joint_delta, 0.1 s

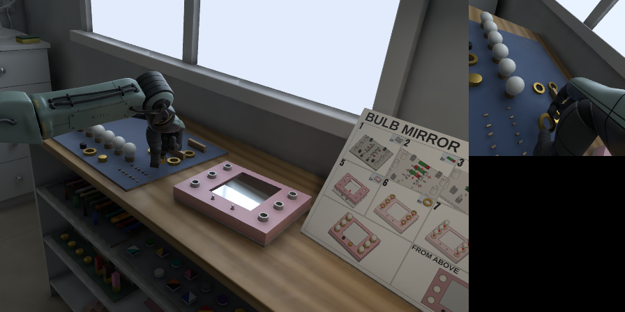R joints 11 1 95 29 -70 -50, 554 16 32, 2 2 -100, 82 58 3, 15, tips 23 32 129, 23 79 131, 8 53 77, -13 50 69. Torso joints 691. Base. Camera -21 -716 498, 69 58 -43, 67 -74 9

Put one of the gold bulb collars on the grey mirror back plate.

R536542475520457458485t500506498i501491496m500502499r500501499 B500500500
